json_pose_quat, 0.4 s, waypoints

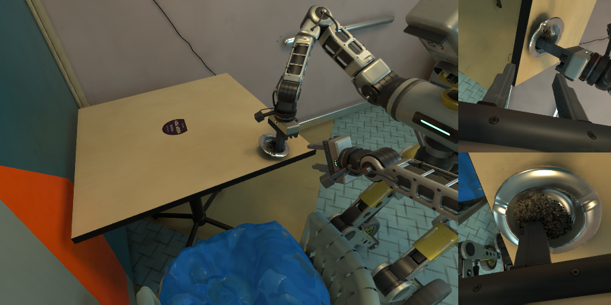R 371 -296 772, 8 -4 -100, 0 -100 4, 0. L 361 -129 850, 5 -86 -51, 2 -51 86, 50. Camera 776 305 1343, -26 -73 -63, -91 40 -8
{"right": {"position": [0.371, -0.296, 0.772], "rotation": [0.021, 0.999, -0.001, 0.038], "gripper": 0.000}, "left": {"position": [0.361, -0.129, 0.850], "rotation": [0.494, 0.869, 0.019, 0.018], "gripper": 0.050}}

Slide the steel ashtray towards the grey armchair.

{"right": {"position": [0.331, -0.267, 0.772], "rotation": [-0.001, 1.000, -0.001, 0.008]}, "left": {"position": [0.353, -0.141, 0.827], "rotation": [0.578, 0.816, 0.018, 0.019], "gripper": 0.041}}
